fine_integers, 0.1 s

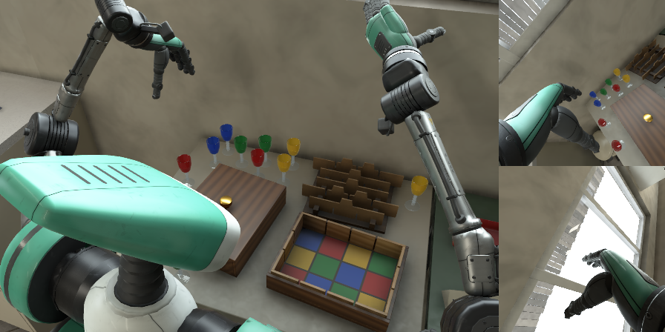R 678 -176 564, 98 -17 13, 14 96 22, 96, tips 15 -12 123, 21 106 124, 4 106 125, -13 107 122, -28 104 102. L 517 265 395, 0 1 -100, -100 0 0, 96, tips 15 12 123, 21 -106 124, 4 -106 125, -13 -107 122, -28 -104 102. Base. Camera -97 -338 880, 62 42 -66, 53 -85 -4
67815,-17575,56431,2894,14130,426,9600,1506,-1206,12306,2110,10565,12424,397,10633,12532,-1252,10671,12162,-2814,10439,10221,51710,26476,39472,-22220,22111,25,9600,1508,1203,12307,2109,-10567,12423,398,-10620,12530,-1253,-10690,12154,-2813,-10438,10221,0,0,0

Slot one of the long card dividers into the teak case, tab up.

67469,-16982,52332,4718,17266,2888,9600,1492,-1201,12307,2112,10563,12425,394,10631,12533,-1255,10666,12163,-2815,10435,10224,51699,26470,39494,-22217,22110,25,9600,1508,1203,12307,2109,-10567,12423,398,-10620,12530,-1253,-10690,12154,-2813,-10438,10221,2,9,5
